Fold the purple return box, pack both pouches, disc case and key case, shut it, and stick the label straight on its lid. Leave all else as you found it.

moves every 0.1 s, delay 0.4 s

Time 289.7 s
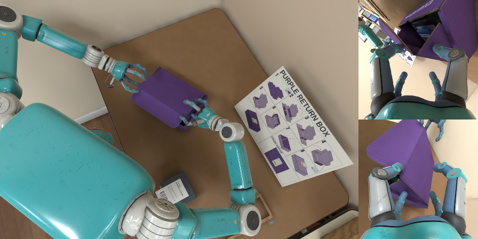C570 R513715341433544559565497576081t500452624i546500623m500546623r454500623e554700238 L460715372584544469460590519079t500546623i546500623m500454623r454500623e356647392

R517478479498503500500t500486500i514500500m500515500r485500500 L480482517498496500500t500514500i514500500m500486500r486500500
R514471474495506501500t500478500i522500500m500522500r478500500 L481480520496493501500t500521500i523500500m500479500r479500500
R499471475491510501500t500480500i521500500m500521500r480500500 L491485517494488502500t500518500i520500500m500481500r481500500
R485474477489513502500m500513499 L503492513493485503500i512500499
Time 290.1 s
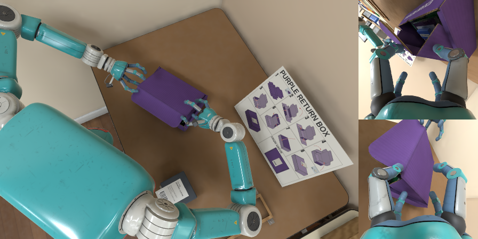C570 R514714340433544559565497576079t500453623i546500623m500546623r454500623e554699237 L458714372584544469460590519079t500546623i546500623m500454623r454500623e355646391

R478475479488513502500 L508496511492484504500t500504500
R475476481488513502500 L510496510492483503500
R469478487488514502500 L510496510493483503500
R462483496490512502500i499500500 L509497510493484503500
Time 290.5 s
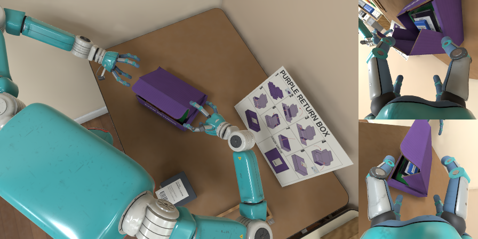C570 R519703330438549562572503570122t500432624i568500624m500568624r433500623e559689226 L452707380586544476456590509120t500567624i567500624m500434624r434500624e348639388

R458493511494507502500 L510496510492484503500
R456501523497503501500 L510496510492484503500
R456505527 L510496510493484503500
R460505525 L510496510493484503500
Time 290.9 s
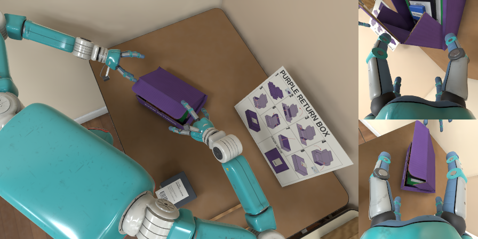C570 R508694322450558564584516552126t500427623i573500623m500572623r428500623e563675223 L456706386588547493452587487126t500571623i571500623m500429623r429500623e345646389

R470504519 L510496509492484503500
R481502512 L510496509492484503500
R491500505 L510495510493484503500
L511495510493484503500
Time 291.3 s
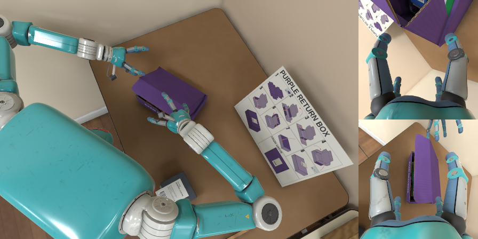C570 R491693329453561563587520545126t500427623i572500623m500573623r428500623e562682248 L460705390586551506453582468126t500571623i571500623m500429623r429500623e345657389

R500499499 L511496509493484503500
L511496509493483503500
L510496509493483503500
L511495510493484503500
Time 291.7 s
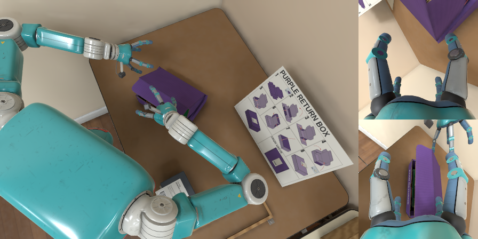C570 R480695337453562563587520545126t500427623i572500623m500573623r428500623e557688261 L465704396579558522461574445126t500571623i571500623m500429623r429500623e352661391

L511495510492484503500
L511496510492484503500
L511496510493484503500
L510495510493484503500
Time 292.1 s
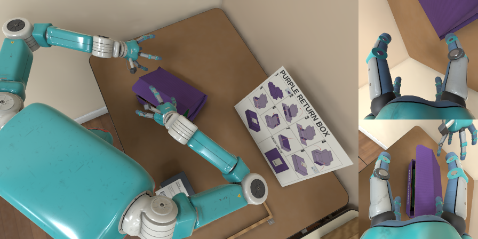C570 R480695337453562563587520545126t500427623i572500623m500573623r428500623e557688261 L470703401569564534474565429126t500571623i571500623m500429623r429500623e361663392

L510495510493484503500
L511495509493484503500
L512496508492484503500
L516497507492484503500
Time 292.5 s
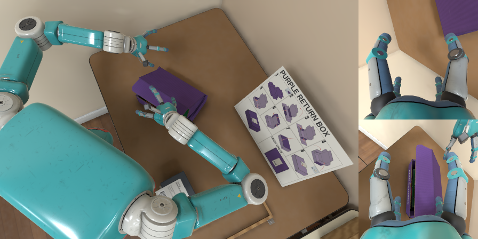C570 R480695337453562563587520545126t500427623i572500623m500573623r428500623e557688261 L474702405558571540488556418126t500571623i571500623m500429623r429500623e373663393

L523500503493484503500
L531505496494486503500
L538510486497492502500
L542512478
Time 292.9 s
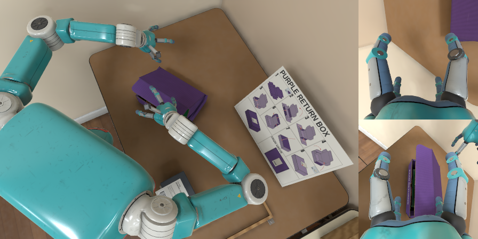C570 R480695337453562563587520545126t500427623i572500623m500573623r428500623e557688261 L479701410544578544506546412126t500571623i571500623m500429623r429500623e385661392

L543513475
L541515476
L538518478
L531520482
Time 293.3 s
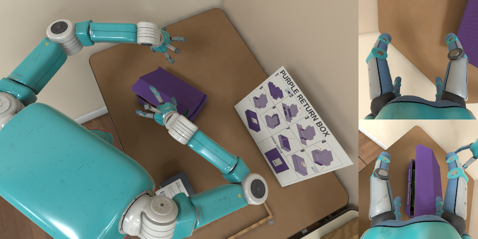C570 R480695337453562563587520545126t500427623i572500623m500573623r428500623e557688261 L492704409530585543524537410126t500571623i571500623m500429623r429500623e404661386

L518521490
L507521496
L501517500
L500511500
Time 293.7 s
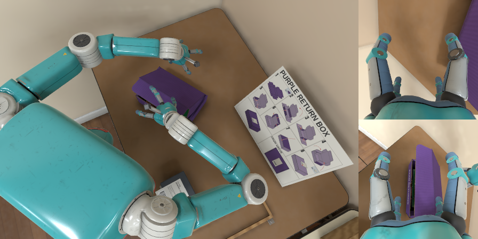C570 R480695337453562563587520545126t500427623i572500623m500573623r428500623e557688261 L511711399529585544524537411126t500571623i571500623m500429623r429500623e422663374

hold
hold
hold
hold
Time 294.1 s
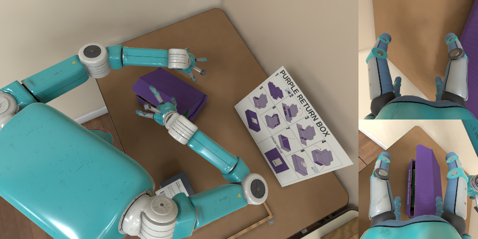C570 R480695337453562563587520545126t500427623i572500623m500573623r428500623e557688261 L516721396529585544524538411126t500571623i571500623m500429623r429500623e428667367

R500502501498501502500 L499502500
R502505503494501503500 L499506500
R503510506489500505500 L500513499
R504514508486500507500 L500517499
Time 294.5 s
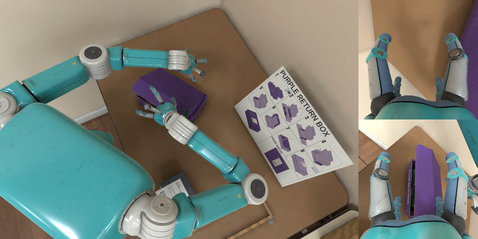C570 R480695337453561563587520545126t500427623i572500623m500573623r428500623e557688261 L516722396530585544524538411126t500571623i571500623m500429623r429500623e428668367

R504517507488501506500 L498516497
R504519506492501504500 L497511496
R503516505496500502500 L498505496e496508502
R503512505m500508498 L498504495t500502499
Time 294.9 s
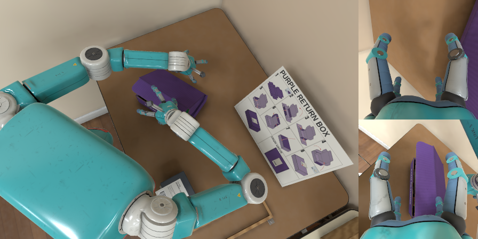C570 R481698338450565558586528542126t500427623i572500623m500573623r428500623e557688262 L516725397530585544524538411126t500571623i571500623m500429623r429500623e428669366

Rm500506498 L498502498r498500499
R499500499m500504499
Lt500502499
hold
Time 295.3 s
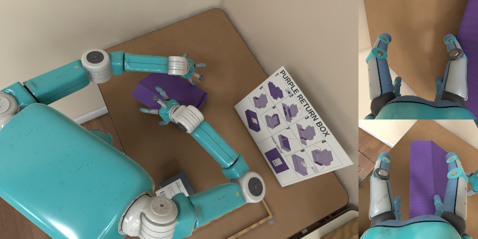C570 R482705340447568550584539537126t500427623i572500623m500569624r428500623e556690263 L515730395530585544524538411126t500569624i571500623m500429623r431500624e428673366

R500499499501500499500
R500501499503500498500m500499500 Lt500502499
R501503500505500498500
R502506501509500496500m500498500
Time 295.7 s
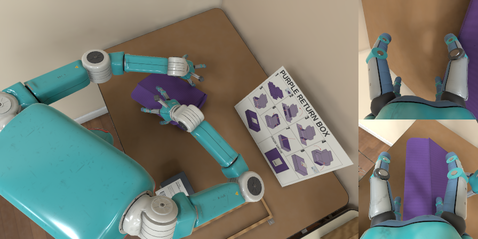C570 R483707341446568550584539537126t500427623i572500623m500574623r428500623e556691263 L515731395530585544524538411126t500570624i571500623m500429623r430500624e428673366

R502509502513499494500 Lr498500499
R503510503514499494500 Lt500503499
R505510506512500494500
R508510511507500496500
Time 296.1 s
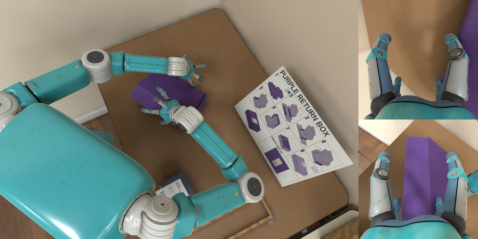C570 R483708342448567552585535539126t500427623i572500623m500574623r428500623e556692261 L515731395530585544524537411126t500570623i571500623m500429623r430500623e427673366

R511510515m500499500
R512508517497500502500r506500503 Lt500505498
R511507518493500504500r510500505
R512507519490499505500m500496503r513500507 Lt500507497
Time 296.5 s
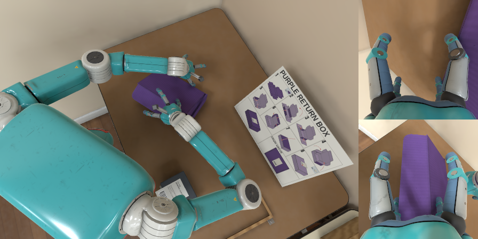C570 R484712343453561564587520545126t500427623i572500623m500573623r425500622e555697256 L515731395530585544525538411126t500570623i571500623m500429623r430500623e428673366

R511505517489499506500m500495503r514500507 Lt500508497r497500499
R510504516488499506500m500494503r515500507 Lt500509496
R509502515489499506500r515500506
R506502511491500505500m500495502r514500505 Lt500509496
